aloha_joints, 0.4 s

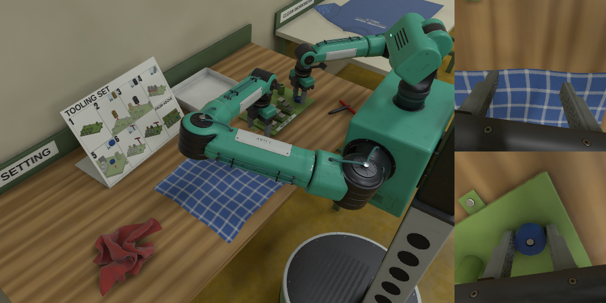R joints 71 63 -77 115 80 -90 164, 512 -327 27, 0 0 -100, -92 40 0, 38. L joints 101 25 -99 112 97 -82 -17, 486 34 112, 1 0 -100, -97 23 -1, 73. Torso joints 563. Base. Camera -62 946 1023, 43 -58 -69, -80 -60 -1
[1.764, 0.435, -1.732, 1.962, 1.688, -1.426, -0.299, 0.67, 1.235, 1.106, -1.340, 2.006, 1.400, -1.567, 2.866, 0.35, 0.563, 0.000, 0.000, 0.000]

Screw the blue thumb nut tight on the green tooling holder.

[1.764, 0.434, -1.732, 1.961, 1.688, -1.426, -0.300, 0.67, 1.234, 1.104, -1.340, 2.006, 1.400, -1.567, 2.868, 0.50, 0.563, 0.000, 0.000, 0.000]
